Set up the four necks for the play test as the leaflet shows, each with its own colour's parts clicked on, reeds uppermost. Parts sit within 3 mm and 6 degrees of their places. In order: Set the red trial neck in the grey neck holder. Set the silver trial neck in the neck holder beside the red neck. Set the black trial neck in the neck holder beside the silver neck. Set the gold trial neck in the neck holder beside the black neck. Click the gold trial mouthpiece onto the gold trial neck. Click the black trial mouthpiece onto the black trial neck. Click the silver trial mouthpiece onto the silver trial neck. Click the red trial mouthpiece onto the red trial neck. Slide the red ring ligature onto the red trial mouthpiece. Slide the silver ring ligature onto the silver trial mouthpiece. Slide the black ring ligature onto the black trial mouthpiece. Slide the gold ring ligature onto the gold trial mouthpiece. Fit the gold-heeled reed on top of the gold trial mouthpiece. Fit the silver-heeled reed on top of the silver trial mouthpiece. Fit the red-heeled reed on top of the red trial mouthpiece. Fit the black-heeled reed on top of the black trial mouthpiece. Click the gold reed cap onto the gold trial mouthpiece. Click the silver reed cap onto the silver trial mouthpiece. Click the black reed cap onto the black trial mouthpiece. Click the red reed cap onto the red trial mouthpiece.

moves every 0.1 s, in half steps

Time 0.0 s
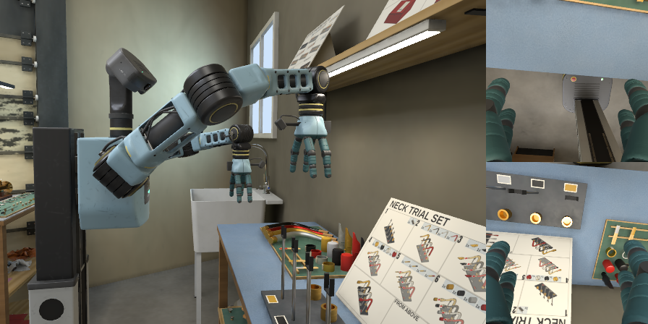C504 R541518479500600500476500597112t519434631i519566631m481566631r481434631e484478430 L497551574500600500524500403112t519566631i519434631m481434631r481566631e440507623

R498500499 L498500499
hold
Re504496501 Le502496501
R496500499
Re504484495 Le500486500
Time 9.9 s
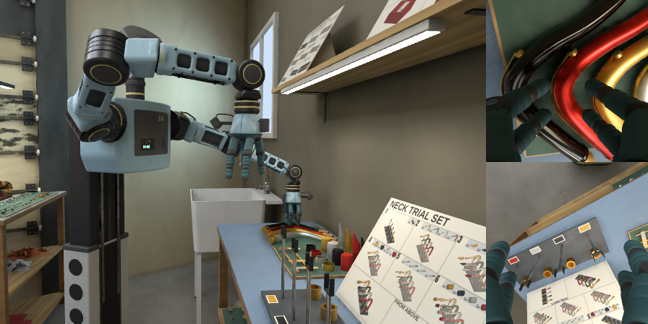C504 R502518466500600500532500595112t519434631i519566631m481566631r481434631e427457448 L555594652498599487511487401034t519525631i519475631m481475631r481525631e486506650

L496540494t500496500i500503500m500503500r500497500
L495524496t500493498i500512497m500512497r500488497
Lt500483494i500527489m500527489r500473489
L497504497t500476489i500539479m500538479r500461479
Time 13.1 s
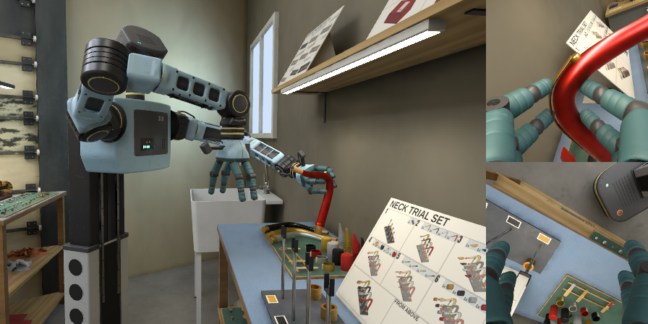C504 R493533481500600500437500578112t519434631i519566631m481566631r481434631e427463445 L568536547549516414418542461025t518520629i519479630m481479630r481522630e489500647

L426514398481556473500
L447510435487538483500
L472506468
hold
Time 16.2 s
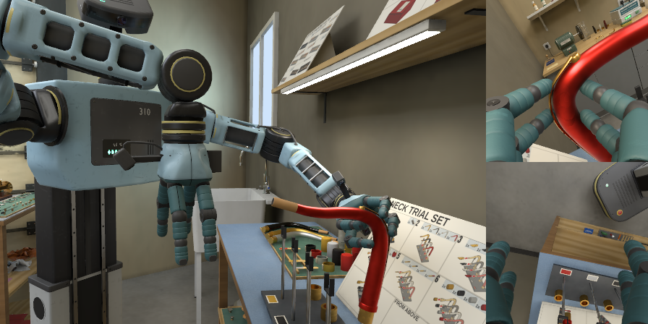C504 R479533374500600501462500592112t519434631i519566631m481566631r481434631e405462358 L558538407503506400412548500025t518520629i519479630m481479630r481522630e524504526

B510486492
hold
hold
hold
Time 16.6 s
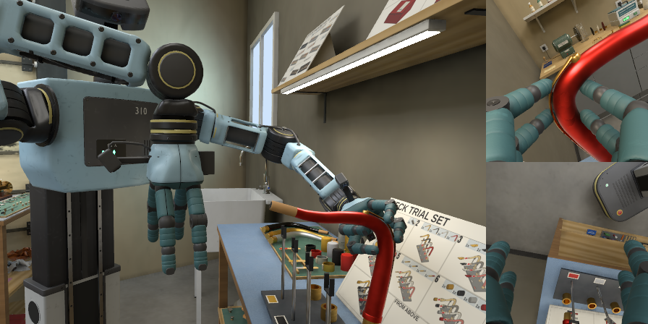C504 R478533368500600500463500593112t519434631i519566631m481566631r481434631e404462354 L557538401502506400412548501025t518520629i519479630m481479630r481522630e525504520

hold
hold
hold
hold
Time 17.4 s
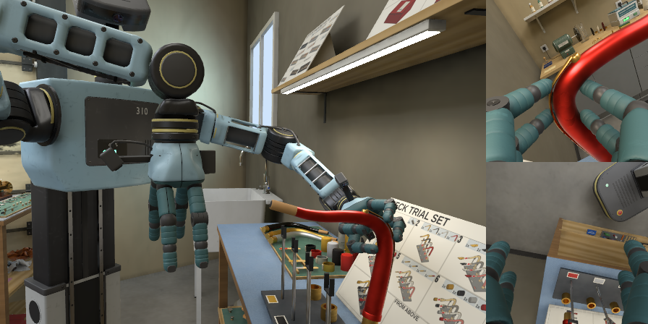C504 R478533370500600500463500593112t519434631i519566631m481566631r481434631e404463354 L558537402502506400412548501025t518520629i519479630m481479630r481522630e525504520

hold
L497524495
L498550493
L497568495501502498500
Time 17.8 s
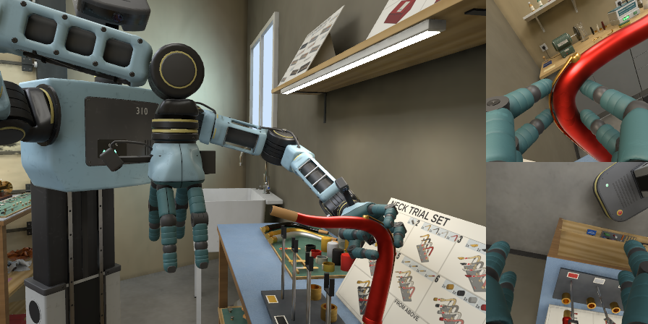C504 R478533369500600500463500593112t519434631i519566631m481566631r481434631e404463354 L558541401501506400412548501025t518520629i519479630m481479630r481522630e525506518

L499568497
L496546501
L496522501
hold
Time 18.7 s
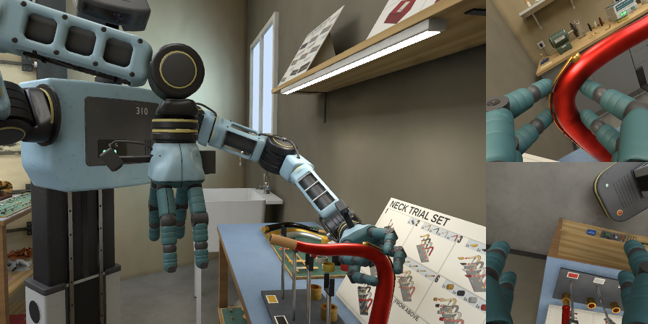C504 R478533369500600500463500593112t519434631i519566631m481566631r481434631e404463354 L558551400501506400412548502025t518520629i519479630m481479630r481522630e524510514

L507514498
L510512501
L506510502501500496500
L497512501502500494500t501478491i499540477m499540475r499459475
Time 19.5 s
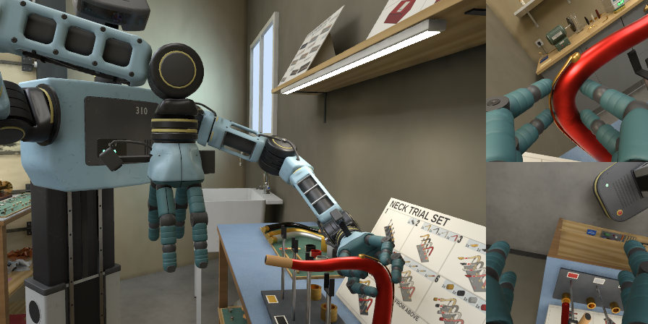C504 R478533369500600500463500593112t519434631i519566631m481566631r481434631e404462354 L556555400501509400418557504025t518520629i519479630m481479630r481522630e523511512

L469524498502500480500
L473522498501500484500
L481512500502500488500
L487504500
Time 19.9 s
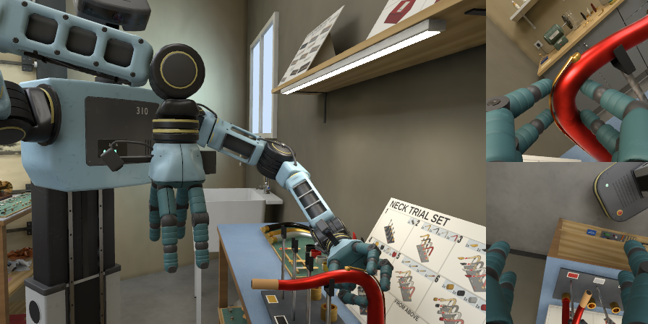C504 R478533369500600500463500593112t519434631i519566631m481566631r481434631e404462354 L552559399502510401424565505025t518520630i519479630m481480630r481522630e522514514

hold
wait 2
L500500500500500500500
hold
Li499539477m499540475r499459475
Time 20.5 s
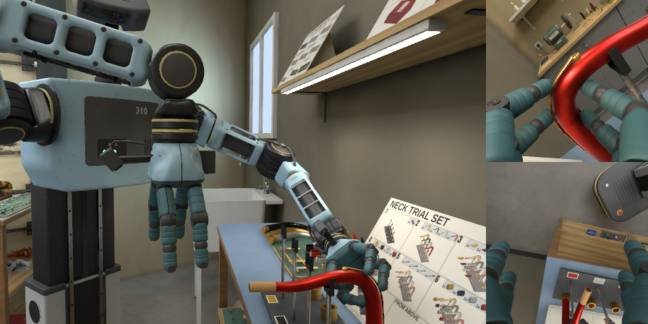C504 R478533369500600500463500593112t519434631i519566631m481566631r481434631e404463354 L551559399502510401425566505025t518520630i519479630m481480630r481522630e522515514

hold
L497498501
hold
hold
hold
L497498501
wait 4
Lt500487495i499524490m499524489r499475489
Lt500499499i500502499m500502499r500498499
Lt500502500i500498500m500498500r500502500
Lt500504500i500496500m500496500r500504500
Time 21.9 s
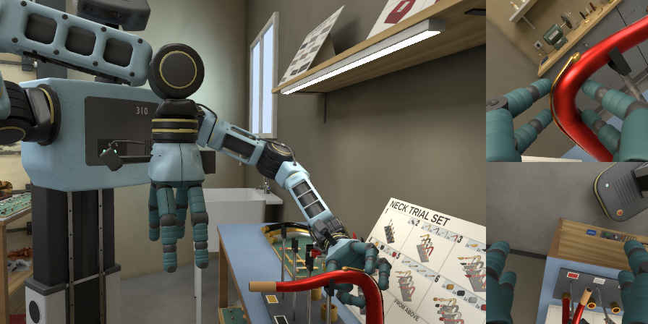C504 R478533369500600500463500593112t519434631i519566631m481566631r481434631e404462354 L551559399502510401425566505028t518522630i519478630m481478630r481524631e522514514

Lt500506500i500494500m500493500r500505500
Lt501508501i500493500m500492500r500506500
Lt501505501m500494500
Lm500497500r500502500
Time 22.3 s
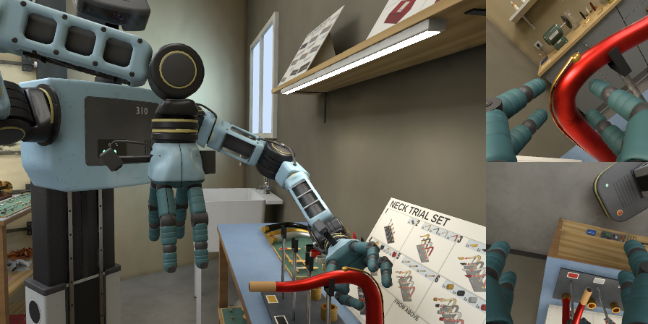C504 R478533369500600500463500593112t519434631i519566631m481566631r481434631e404462354 L551559399502510401425566505043t519530630i519471630m481470630r481530631e522514514

L498498512i500499501m500499501
L497498535
L502494559501496503500t500498500i500503500m500503500r500497500
L513484576504490508500t500489498i500517496m500517496r500483496
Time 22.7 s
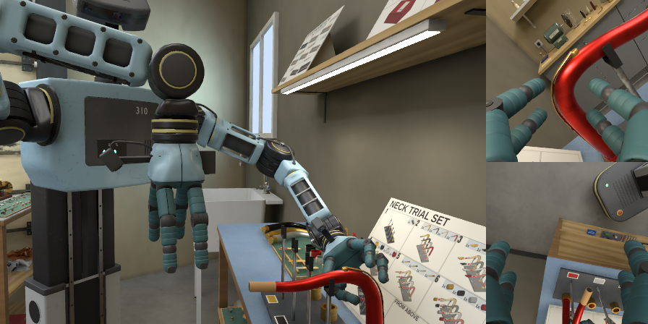C504 R478533369500600500463500593112t519434631i519566631m481566631r481434631e404462354 L551559404503511401425566505043t519530631i519470631m481470631r481530631e522514519

L538468577510476516500t500496500i500507499m500507499r500494500
L568452564519460527500t500485496i500523493m500523493r500478493
L591440550524446537500t500504501i500493502m500494502r500506502
L601436545528438545500r500508502
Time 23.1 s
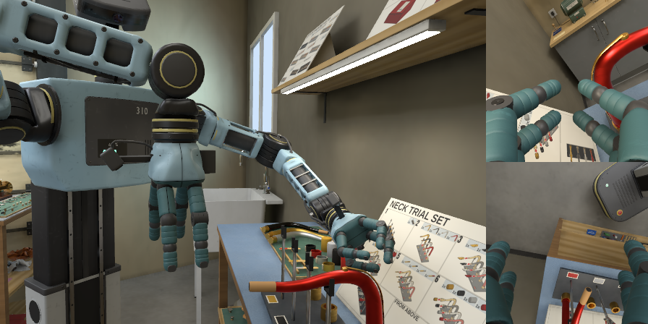C504 R478533370500600500463500593112t519434631i519566631m481566631r481434631e404462354 L562552415521521405417555494016t519518629i519486628m481486628r481514628e521508531

L600442549528432551500
L592448559525430554500i500493501
L585454567521428557500e501502498
L575460573519426559500i500499500
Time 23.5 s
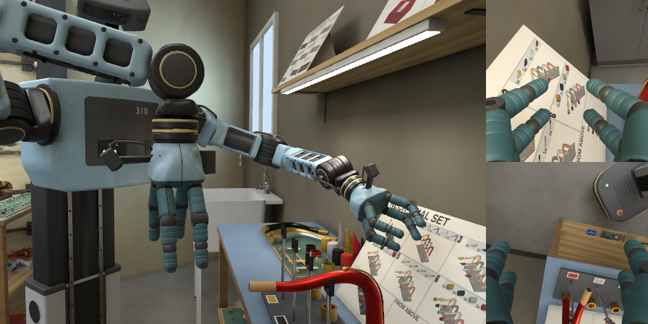C504 R478533369500600500463500593112t519434631i519566631m481566631r481434631e404463354 L581543427547549427412526461037t519527631i519473631m481474631r481527631e520510535

L563464573518428561500
L546470574516428562500
L531474575515430564500
L518478575515430566500
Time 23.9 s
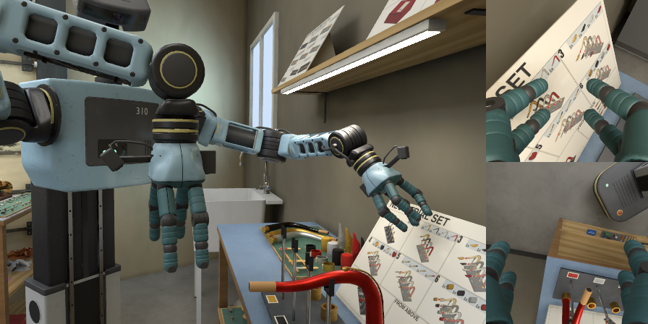C504 R478533369500600500463500593112t519434631i519566631m481566631r481434631e404463354 L589539440550573453430501428038t519527631i519473631m481474631r481527631e522505532

L505482575514432568500
L491486573513434569500
L479490571515438570500
L467496569517440573500
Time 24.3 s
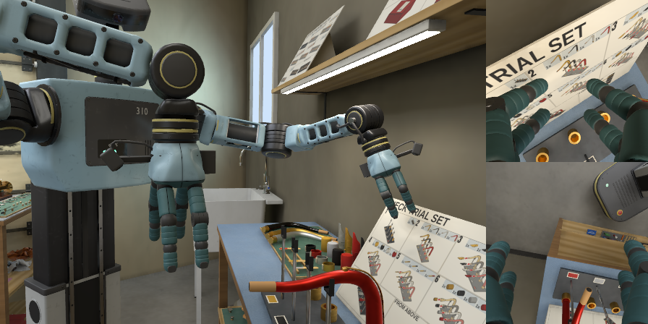C504 R478533369500600500463500593112t519434631i519566631m481566631r481434631e404463354 L587537453529593475465486407038t519527631i519473631m481473631r481527631e524501527

L461500563517444571500
L459506556515452564500
L466506541511464550500
L477504524507480530500
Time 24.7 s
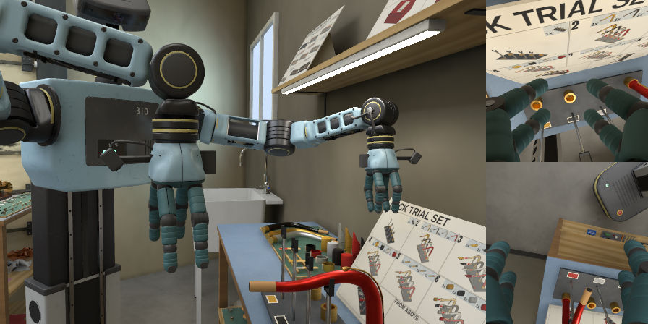C504 R478533369500600500463500593112t519434631i519566631m481566631r481434631e404463354 L581538463499599487496486401038t519527631i519473631m481473631r481527631e526499522

hold
hold
L496500501
hold
hold
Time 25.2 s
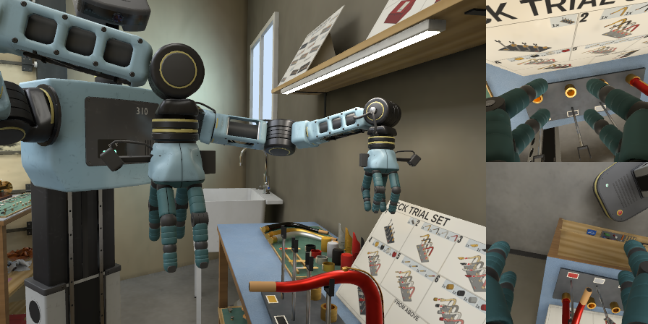C504 R478533369500600500463500593112t519434631i519566631m481566631r481434631e404463354 L580538463496599488499488401038t519527631i519473631m481473631r481527631e526499521

B499501500
B496505501
B491511502
B485517504
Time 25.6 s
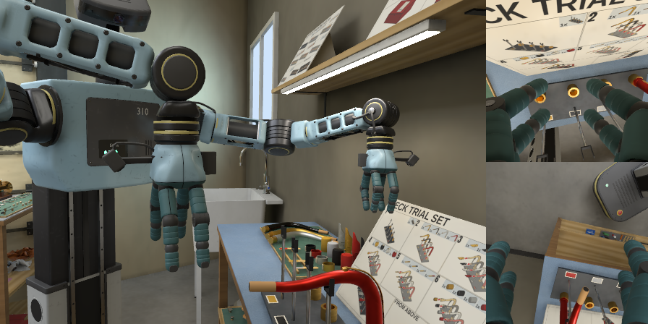C504 R478534372500600501463499593112t519434631i519566631m481566631r481434631e404463357 L580538467496599488499488401038t519527631i519473631m481473631r481527631e526499524

B480522505
B475528506
B470533507
B466538508
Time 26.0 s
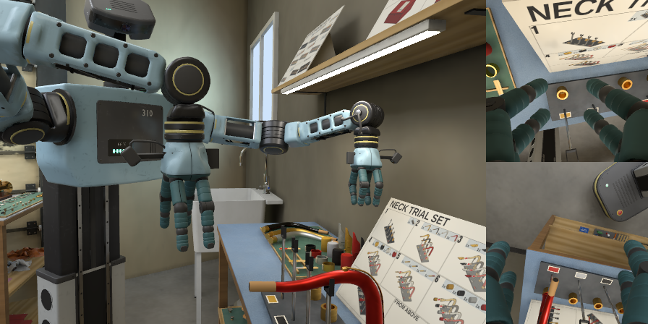C504 R478533391500600500461500592112t519434631i519566631m481566631r481434631e404462372 L578538487497599488501488401038t519527631i519473631m481473631r481527631e523499541

B463542509
B459545510
B456548511
B454551512
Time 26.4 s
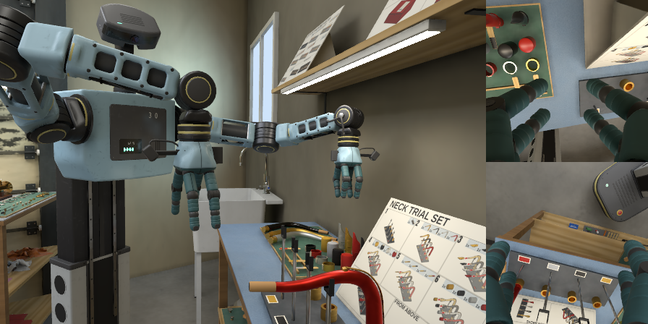C504 R478533420500600500458500591112t519434631i519566631m481566631r481434631e404463397 L575538519497599488504488401038t519527631i519473631m481473631r481527631e518499570

B453553512
B452554512
B451554512
B451554512
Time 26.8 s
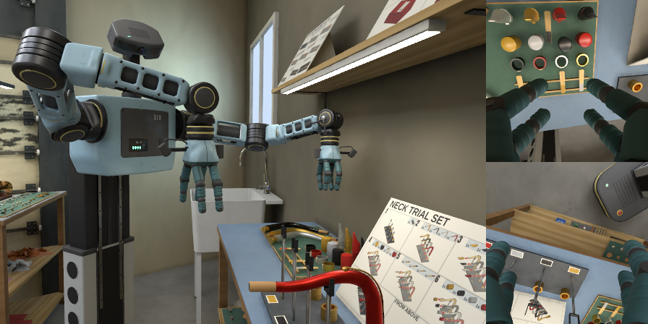C504 R476533449500600500455500590112t519434631i519566631m481566631r481434631e404463427 L570538551497599487507488401038t519527631i519473631m481473631r481527631e511499604

B452553511
B454552511
B455550511
B458547511
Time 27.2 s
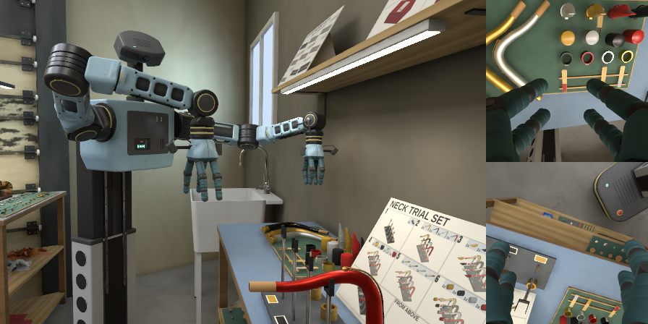C504 R473533484500600500452500588112t519434631i519566631m481566631r481434631e402463457 L563538590498599487511487401038t519527631i519473631m481473631r481527631e504499636

B461543510
B465540508
B469535507
B473530507
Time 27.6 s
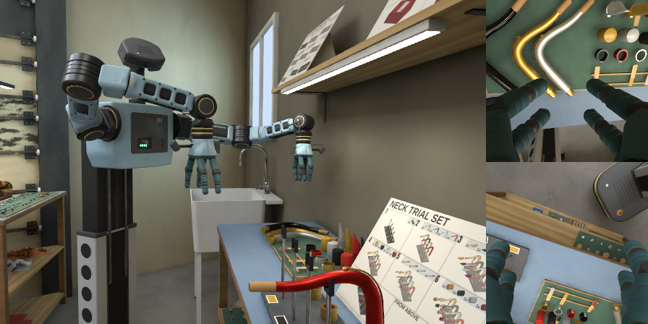C504 R471533505500600500450500587112t519434631i519566631m481566631r481434631e400463479 L559538613498599487513487402038t519527631i519473631m481473631r481527631e497499661

B478525506
B483520504
B488514503
B493507502
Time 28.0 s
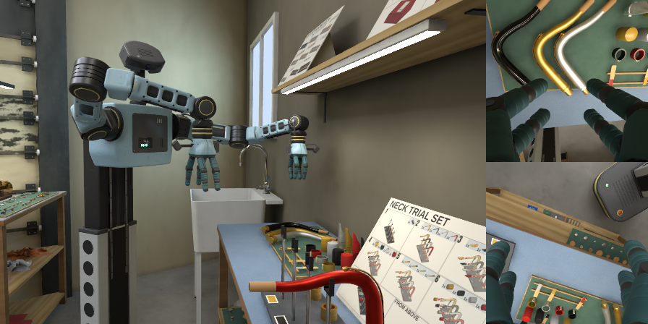C504 R470533519500600500449500586112t519434631i519566631m481566631r481434631e399463491 L556538628498599487514487402038t519527631i519473631m481473631r481527631e493499674

hold
hold
hold
hold
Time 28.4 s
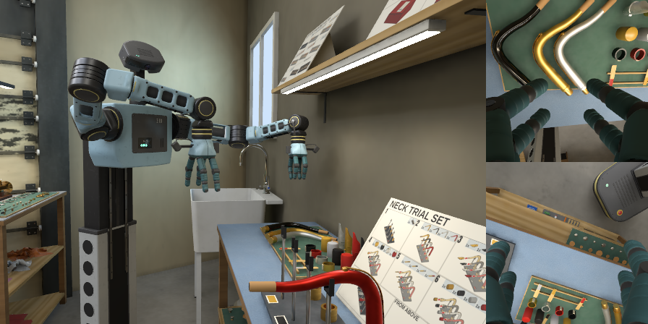C504 R469533518500600500449500586112t519434631i519566631m481566631r481434631e399463491 L555538627498599487514488402038t519527631i519473631m481473631r481527631e493499675

hold
L506534502500502500500
L516574495
L517616493
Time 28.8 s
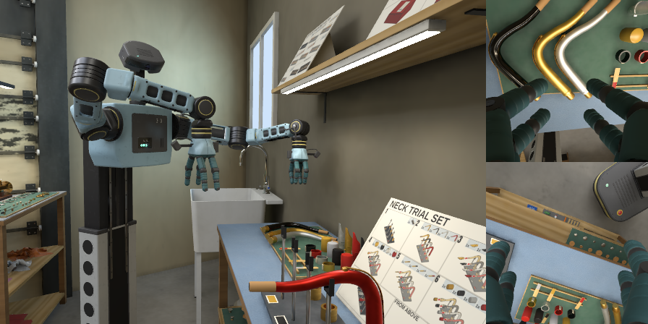C504 R469533519500600500449500586112t519434631i519566631m481566631r481434631e399463491 L557546627498599487513488402038t519527631i519473631m481473631r481527631e493500674

L510640495
L501652498
L497654501
L496644501
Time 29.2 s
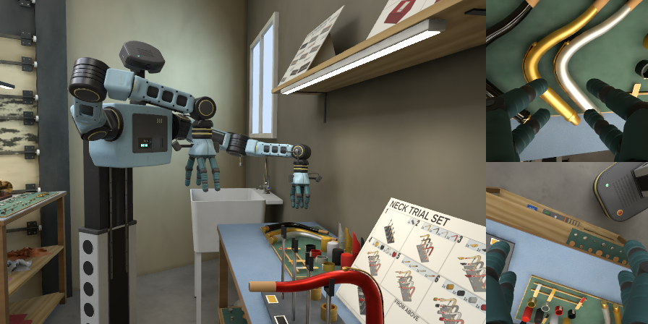C504 R469533518500600500449500586112t519434631i519566631m481566631r481434631e399463491 L558571626497599487513488402038t519527631i519473631m481473631r481527631e492508670

L496626501
L496584501
hold
L496512501
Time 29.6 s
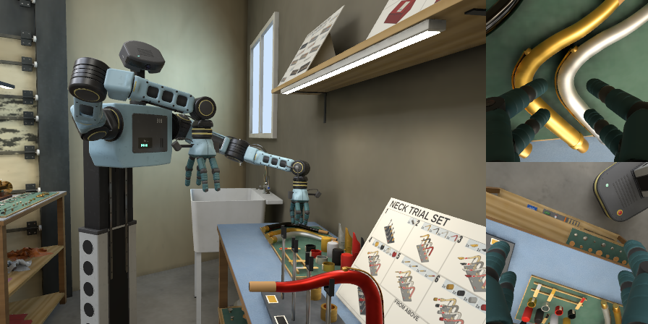C504 R469533518500600500449500586112t519434631i519566631m481566631r481434631e399463492 L558585626498599487513488402038t519527631i519473631m481473631r481527631e491514665

L496500501
hold
hold
hold
L499514496501502498500
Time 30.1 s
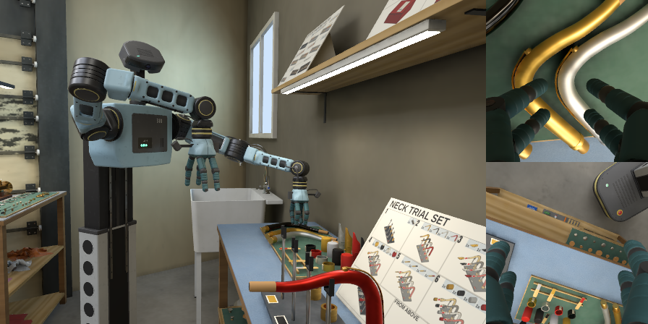C504 R469533518500600500449500586112t519434631i519566631m481566631r481434631e399463491 L558585626498599487513488402038t519527631i519473631m481473631r481527631e491514665

L499532491
L499546489
L497550489
L497546491
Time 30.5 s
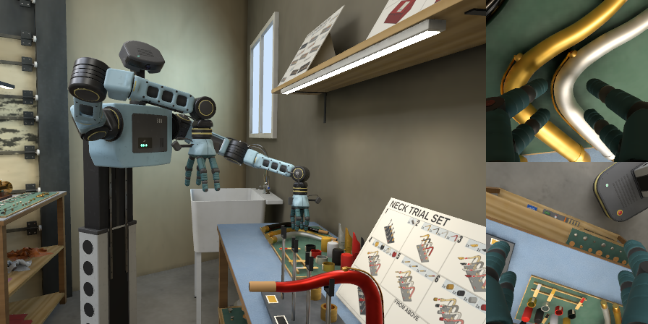C504 R469533518500600500449500586112t519434631i519566631m481566631r481434631e399463491 L559591625498599488512488402038t519527631i519473631m481473631r481527631e491516659

L496538494t500496500i500505500m500505500r500495500
L495524496
Lt500496500m500501500
Li500504499m500505499r500496499
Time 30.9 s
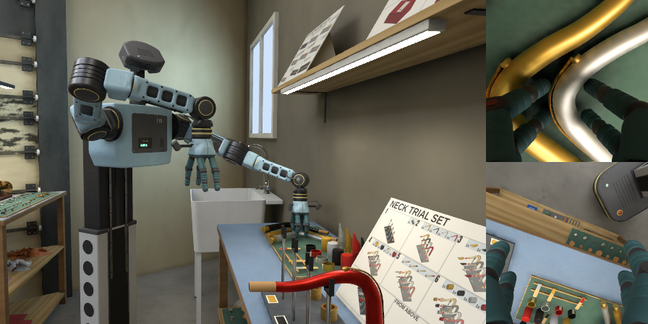C504 R469533518500600500449500586112t519434631i519566631m481566631r481434631e399463491 L559597624498599488513488402032t519524631i519476631m481476631r481524631e490517653

Lt500488496i500520493m500521492r500480493
Lt500478491i500535483m500536482r500466483
L496500501t500473487i500540477m500541476r500460477
Lt500475488r500462478
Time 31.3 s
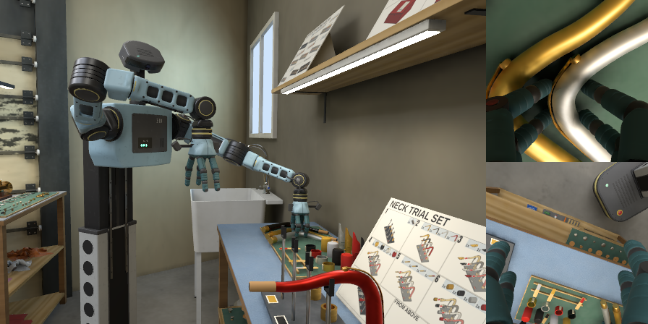C504 R469533518500600500449500586112t519434631i519566631m481566631r481434631e399463492 L559598624499599488512488401026t519521629i519479630m481478630r481520630e490517652

R503498499 L496496501i500538478
R525500489500496500500 L496478501t500476489
R553500479500490500500 L496456501
R584498466500484500500 L496422501
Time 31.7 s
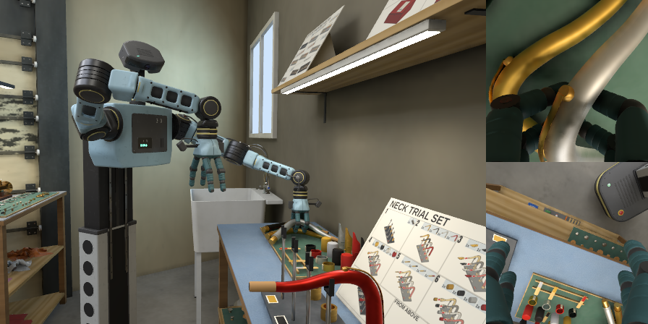C504 R475533516500600500446499584112t519434631i519566631m481566631r481434631e402463493 L559594624499599488512488401000t518508624i519498623m481495625r481505624e491516656

R601498461500482500500 L496396501t500485494i500521487m500526484r500476485
R601498461499482497500 L503374499498504493500
R586500467499486497500 L513362492499508483500
R553498479499490497500 L533366477500516462500t500483492i500523485m500527482r500473483
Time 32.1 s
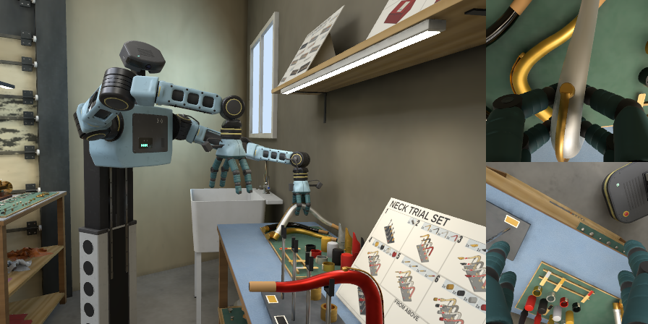C504 R492533510499600501438499579112t519434631i519566631m481566631r481434631e415467499 L561573623505599488509487401000t518507626i519498624m481496626r481505626e492511668

R522498490 L551374460500526441500t500483491i500524484m500528480r500472481
L563390442499534426500
L566398433497542419500t500481490i500525483m500529479r500472480
R498500499 L561408423495548417500
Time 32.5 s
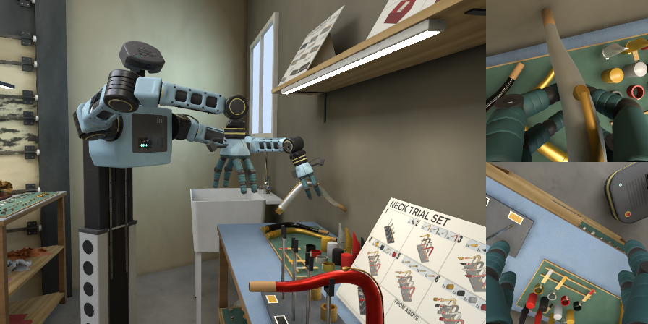C504 R493533509500600500437500578112t519434631i519566631m481566631r481434631e418468501 L573554613543589482483489402000t518507627i519498625m481495627r481505626e492506674

L552416418495552417500i500525482
L536424409493556418500t500481489i500526481m500530478r500471479
L521430408493558424500t500480488
L507452433494542446500
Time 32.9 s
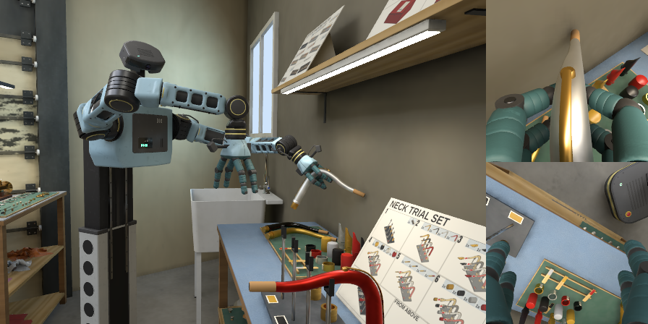C504 R494533509500600500437500578112t519434631i519566631m481566631r481434631e418468501 L580541598569561461450502414000t518507628i519498625m481495627r481504627e491506677

L499474464i500526481
L495492488497508491500t500508504i500489506m500494504r500508505
L496498499t500504502i500494504m500497502r500504503
Lt500492497i500510496m500514493r500488494
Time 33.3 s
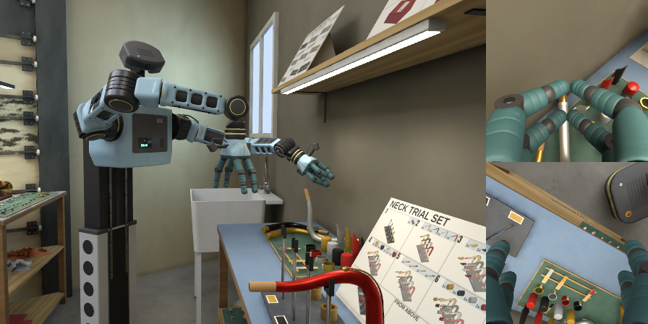C504 R494533509500600500437500578112t519434631i519566631m481566631r481434631e418468501 L580539595571555456445504417001t518511630i519494629m481492629r481508629e490507677

Lt500479489i500527482m500530480r500471481
L496498499t500499502i500499503m500500502r500500502
Li500498504m500499503
Lt500500502i500499503m500500502r500500502
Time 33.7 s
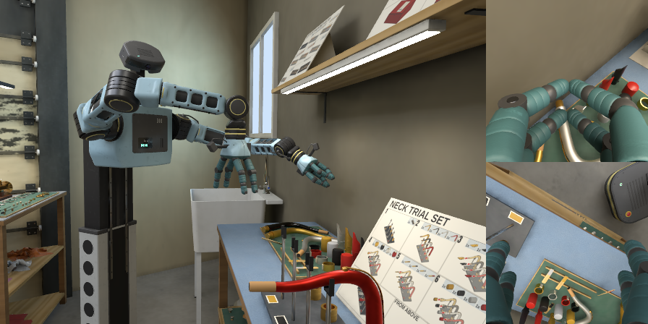C504 R494533509500600500437500578112t519434631i519566631m481566631r481434631e418468501 L580539595571555456445504417000t518509631i519494631m481493631r481508631e490507677

Lt500496501i500501501m500503501r500497501
L497498501t500493497i500510495m500510495r500490495
Lt500482490i500526484m500526484r500474484
Lt501480488i500529481m500529481r500471481
